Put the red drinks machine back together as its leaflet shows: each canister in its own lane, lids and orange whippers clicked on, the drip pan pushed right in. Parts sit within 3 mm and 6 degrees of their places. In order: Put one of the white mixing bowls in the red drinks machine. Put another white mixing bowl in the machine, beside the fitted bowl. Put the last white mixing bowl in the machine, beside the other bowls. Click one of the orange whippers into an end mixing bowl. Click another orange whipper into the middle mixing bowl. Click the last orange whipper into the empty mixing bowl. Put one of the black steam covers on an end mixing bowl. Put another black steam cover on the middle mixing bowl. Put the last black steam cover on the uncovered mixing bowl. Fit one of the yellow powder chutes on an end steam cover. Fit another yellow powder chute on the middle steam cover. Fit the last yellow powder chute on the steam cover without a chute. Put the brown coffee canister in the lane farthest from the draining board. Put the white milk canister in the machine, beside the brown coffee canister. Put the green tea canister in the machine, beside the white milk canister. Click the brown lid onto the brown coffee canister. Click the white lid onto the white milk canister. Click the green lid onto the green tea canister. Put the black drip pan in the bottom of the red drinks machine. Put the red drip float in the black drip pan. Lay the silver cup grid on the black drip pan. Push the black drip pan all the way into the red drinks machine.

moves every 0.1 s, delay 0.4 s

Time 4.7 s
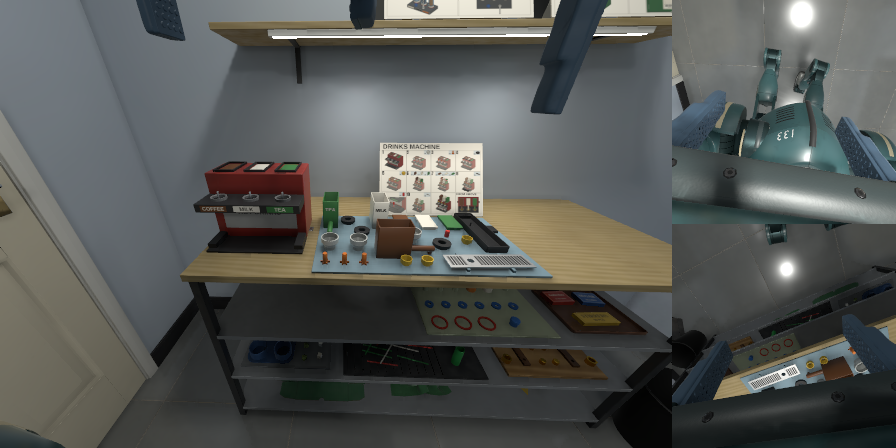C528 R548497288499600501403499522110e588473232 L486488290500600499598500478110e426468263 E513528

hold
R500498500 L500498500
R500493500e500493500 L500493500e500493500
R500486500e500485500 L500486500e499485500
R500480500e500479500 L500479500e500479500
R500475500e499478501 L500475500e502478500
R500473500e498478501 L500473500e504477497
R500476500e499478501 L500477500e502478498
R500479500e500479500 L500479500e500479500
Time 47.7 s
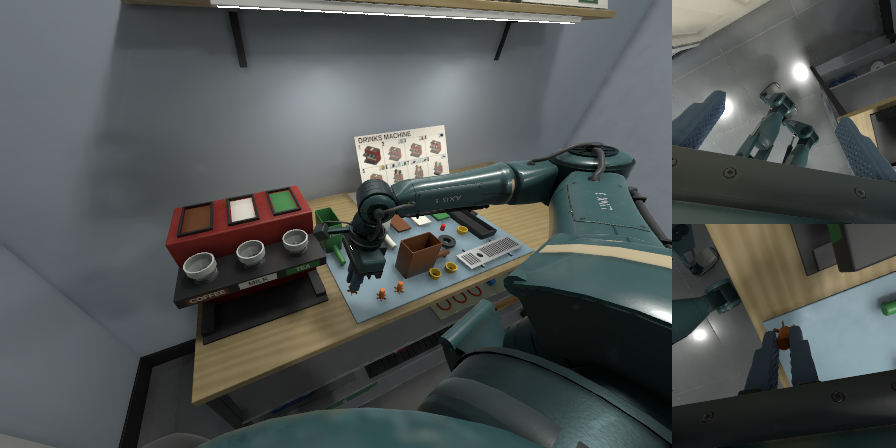C538 R503598327485599498484500599012e584532329 L371544236501600500528500596110e378521169 E466538

R467472489500520501500e462478509
R467473490500520500500
R465475491499520500500
R465477493499520501500
R464480496500520501500
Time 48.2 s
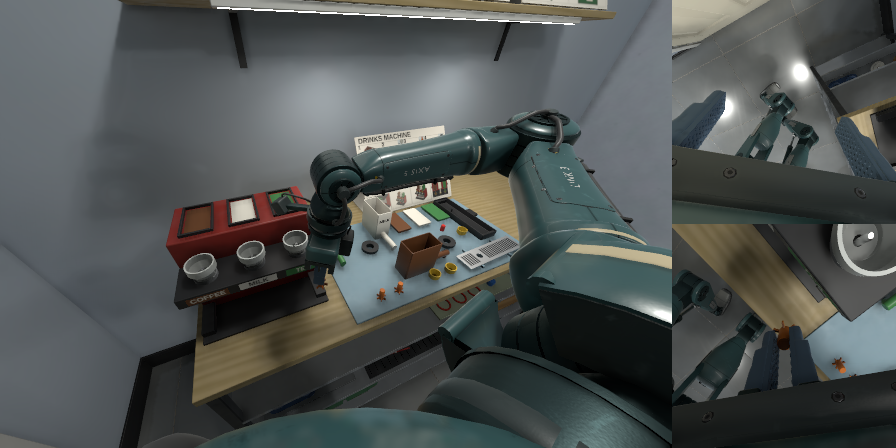C538 R486582320485599503521500598012e565522336 L371545236501600500528500596110e378521168 E466538

R464482499500520501500
R461485501500520501500
R460489505500520500500
R460494509500520500500e460489491
R459497512501520501500
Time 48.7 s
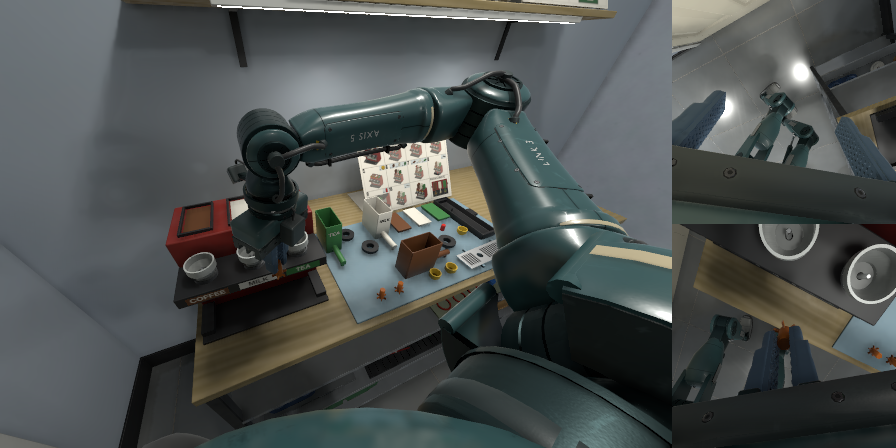C538 R468569316487599507554501584012e544512337 L371544236501600500528500596110e378521168 E466538

R457499513501520501500
R458502514500519501500
R463508513500517501500
R471513511501513501500
R484510506501507501500
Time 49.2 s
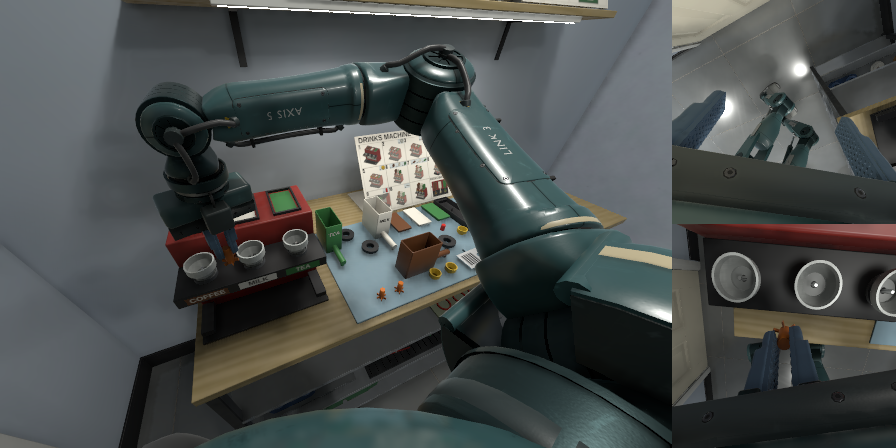C538 R446565320490599511581501558012e522508332 L371544236501600500528500596110e378521169 E466538

R494504502
hold
R501500500500500500500
R501501500
R500503499499500500500
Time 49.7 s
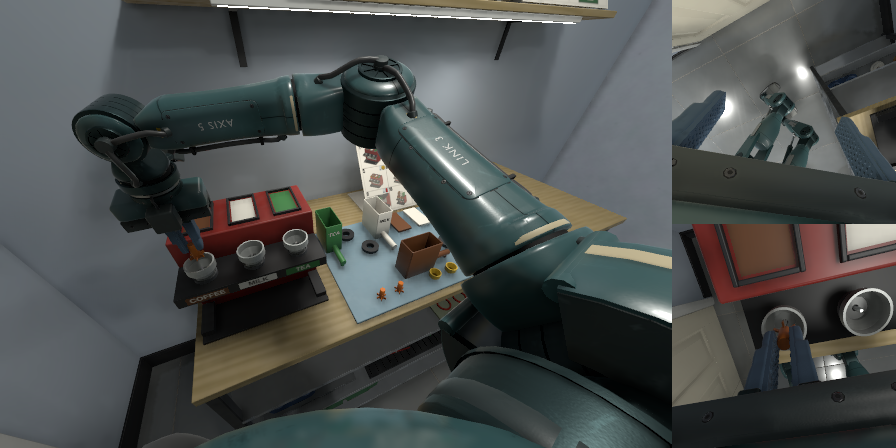C538 R431569325492599513593502538012e510511329 L371544236501600500528500596110e378521168 E466538

R500506498
R500510499499500500500
R500514500
R500515500
R500514500
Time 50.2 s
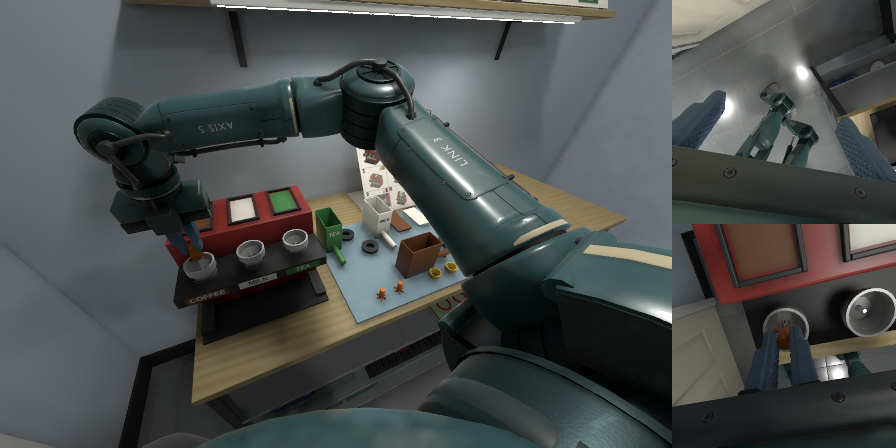C538 R431570325492599513593503538012e510511329 L371544236501600500528500596110e378521168 E466538

R500514500
R500515499
R500514499
R500511500
R499511500
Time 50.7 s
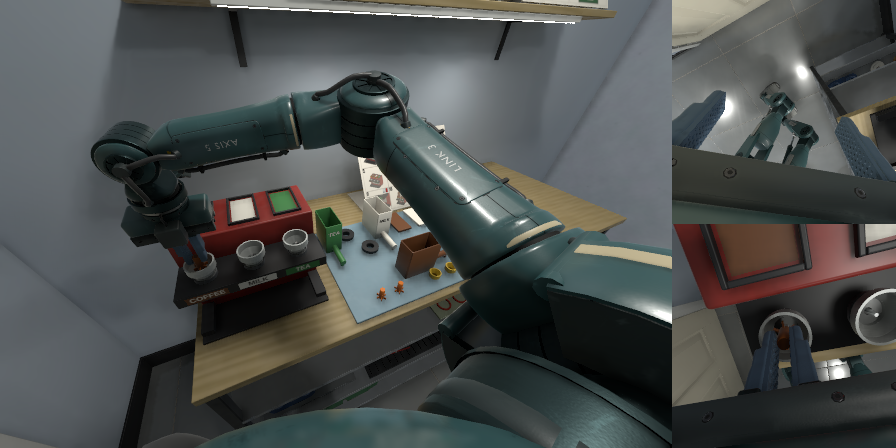C538 R431577325492599512593503538012e509515330 L371544236501600500528500596110e378521169 E466538

R499514500
R499514500
R499512500
R499506500
R499499500
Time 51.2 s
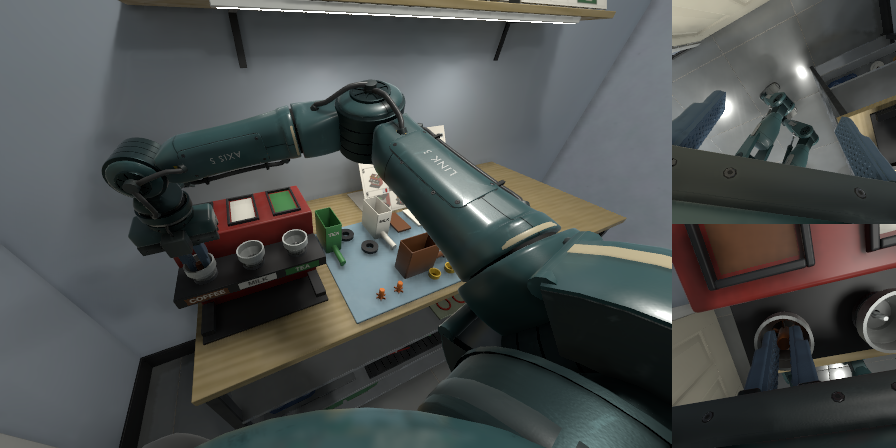C538 R431580325492599513593503538012e508517331 L371544236501600500528500596110e377521169 E466538

R499497500
hold
hold
hold
R499499500
R499500500500500500510
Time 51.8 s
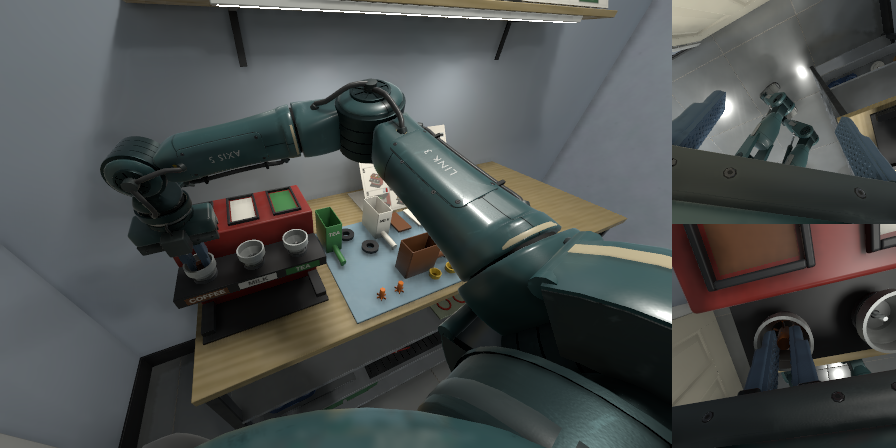C538 R431580324492599512593502538012e509516330 L371544236501600500528500596110e378521168 E466538

R499501500500500500505
hold
hold
R501497500
R500483500
R501468500
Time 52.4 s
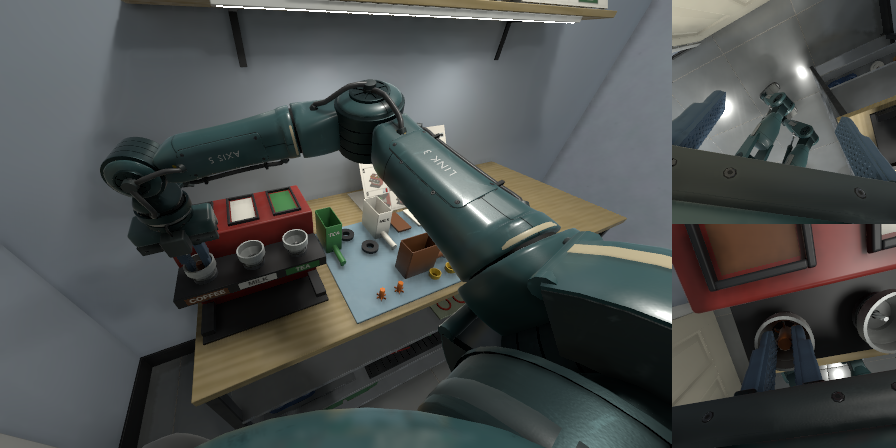C538 R431580324492599512593502538017e509516330 L371544236501600500528500596110e378521169 E466538

R510463501500495500500
R521466503500490500509
R532474505500485500500
R538482506500482500500
R540487506500481499500
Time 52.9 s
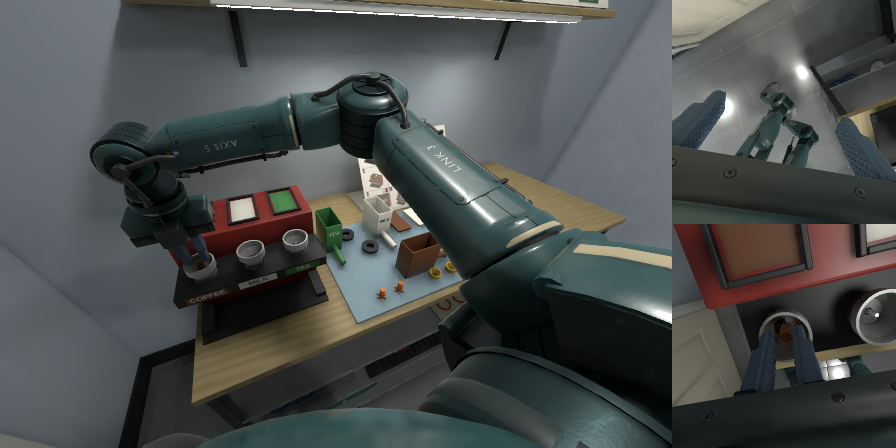C538 R432572324492599512592503538017e511512330 L371544236501600500528500596110e378521168 E466538

R541489506500481499500
R541495505499480499500e544502507
R541501505499480499500
R541507505500481499500
R541511506500481499500
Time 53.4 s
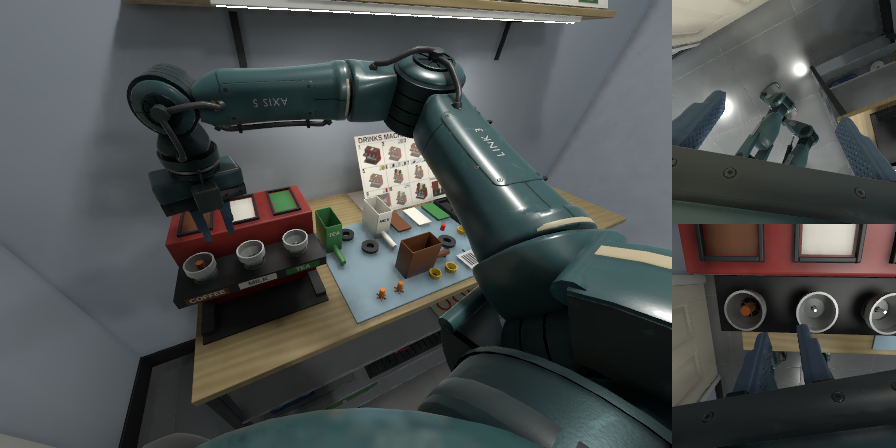C538 R450560327489599510577502564026e532509335 L371544236501600500528500596110e378521168 E466538

R541516505500481499500
R542519505500480499500
R542522505500480499500
R541525505499481500500
R541528505499481500500
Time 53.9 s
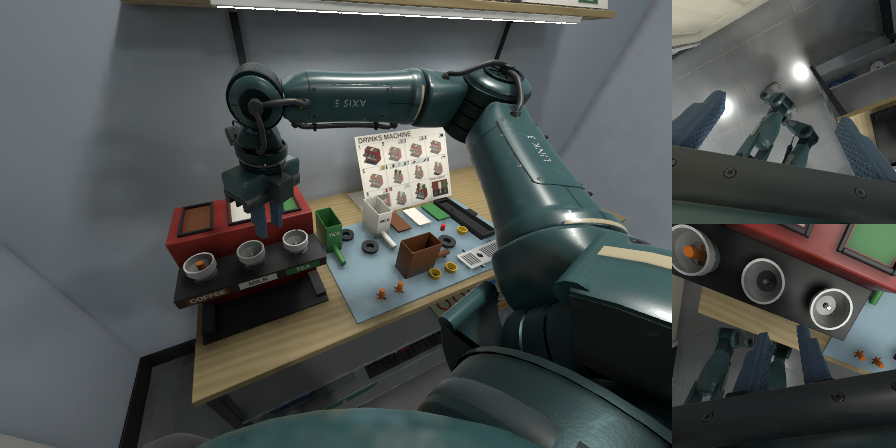C538 R472563330486599506549502587026e556515337 L371545236501600500528500596110e378521168 E466538

R542530505500480499500
R541531505500480499500
R541531505500481499500
R541531505500481500500
R542532505500480500500
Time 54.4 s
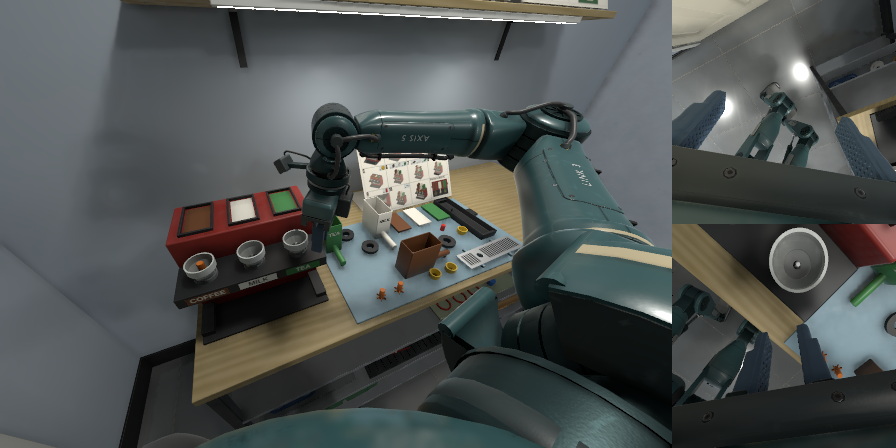C538 R494576333485599501516501599026e579527331 L371545236501600500528500596110e378521168 E466538

R541532505500480500500
R538532505500482499500
R529532504501487499500
R518529502501491500500
R509518501
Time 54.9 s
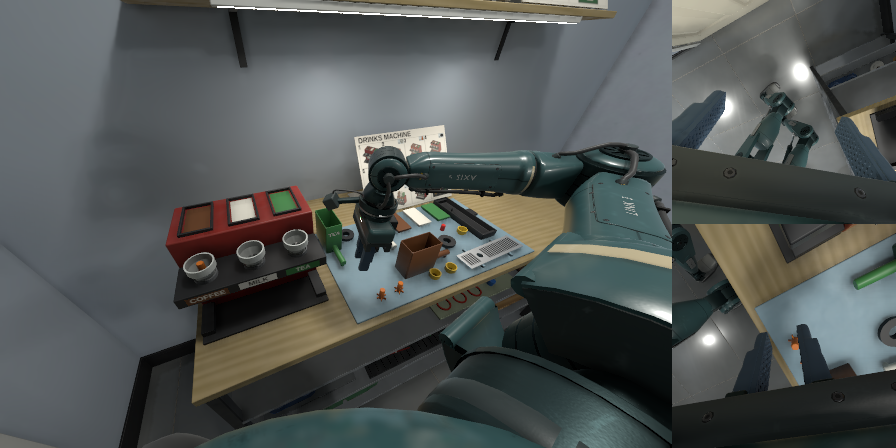C538 R516593335486599496480501598026e598536318 L371545236501600500528500596110e378521168 E466538

R503506500
hold
hold
R499511501
R499522501
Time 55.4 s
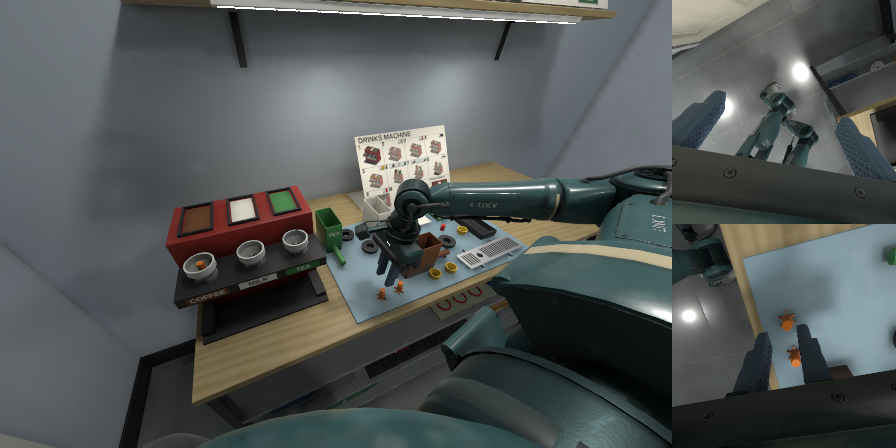C538 R527606337487599495463500593026e603538312 L371545236501600500528500596110e378521168 E466538

R500524501
R501521500
R500519500500500501500
R500517500
R500511500
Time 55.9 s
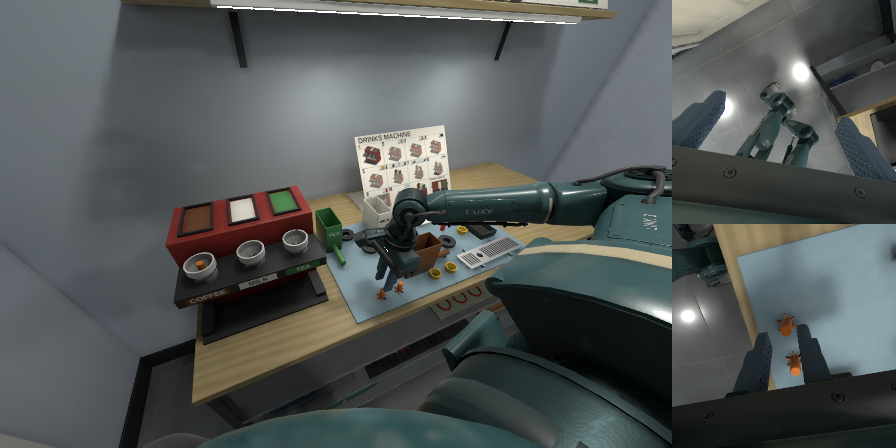C538 R526613337487599495463500593026e601539314 L371545236501600500528500596110e378521168 E466538

hold
hold
R500499500500500500474
hold
hold
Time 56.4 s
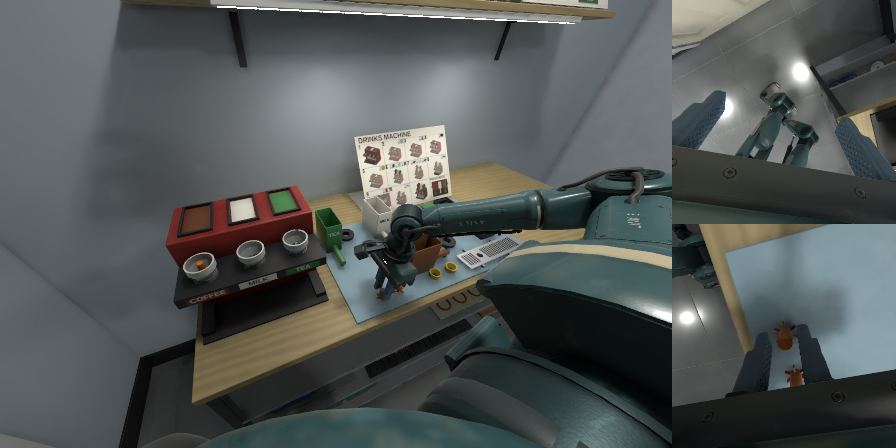C538 R526620337486599495463500593026e600540315 L371545236501600500528500596110e378521168 E466538

hold
R500498500
R500489500
R500479500
R500474500
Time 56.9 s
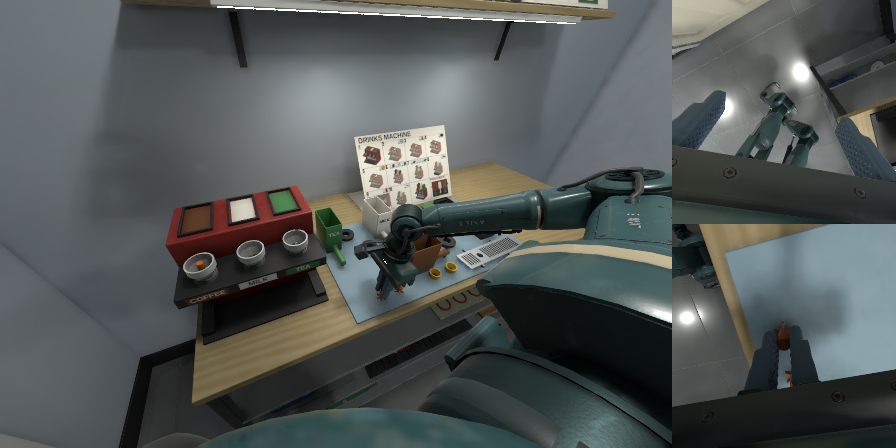C538 R526620337486599495463500593012e600540315 L371545236501600500528500596110e378521168 E466538

R500476500
R500485500
hold
hold
hold
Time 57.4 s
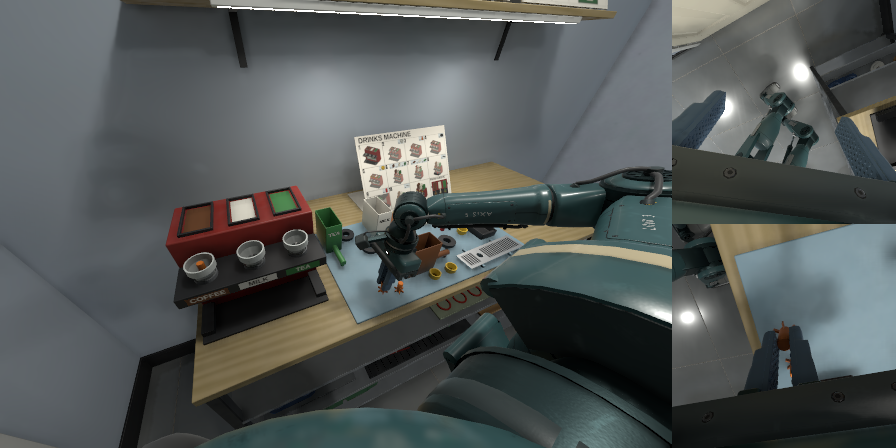C538 R527610337486599495463499593012e602538313 L371545236501600500528500596110e378521168 E466538

R488486495500508500500
R477472489500516500500
R471466486500520500500e487492514 Le500500501
R472467486500520500500
R472467487500520500500
R472469487499520500500
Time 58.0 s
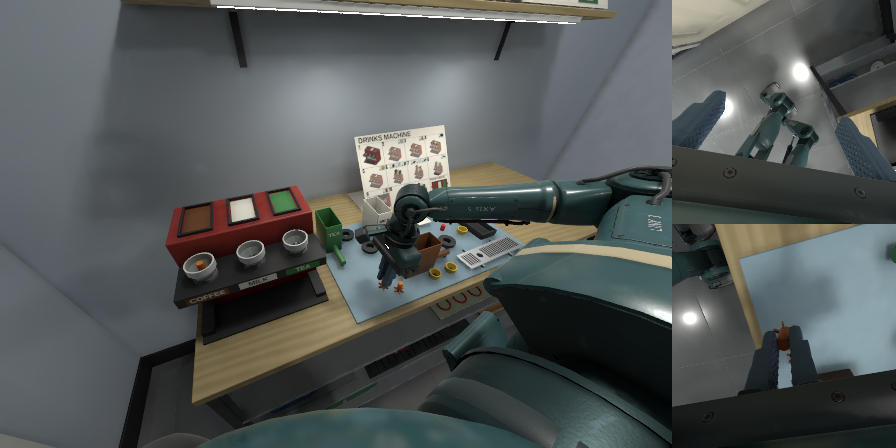C538 R523605336486599496470500595012e601538314 L371544236501600500528500596110e378521168 E466538

R471469487499520500500
R471470489500520500500
R471472491500520500500
R470475492500520501500e470479516
R469477494500520501500
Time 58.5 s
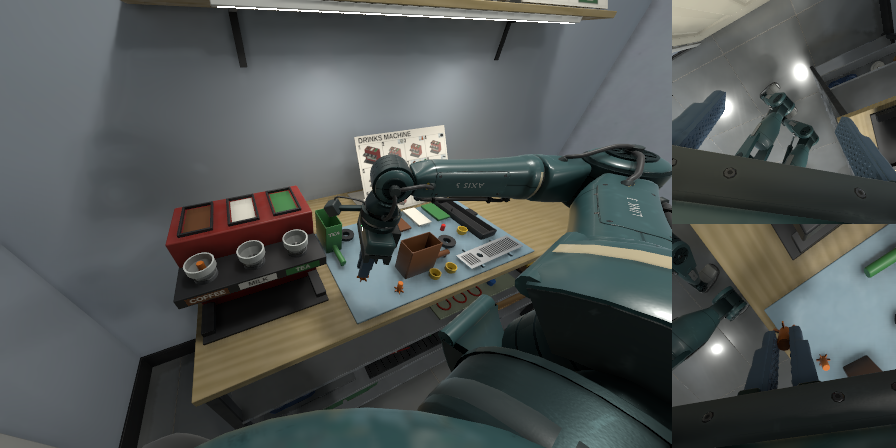C538 R509587328485599500506500600012e590532324 L371545236501600500528500596110e378521169 E466538

R469479496500520500500
R468481499499520500500
R466484501500520501500
R466488504500520501500
R465491507500520500500
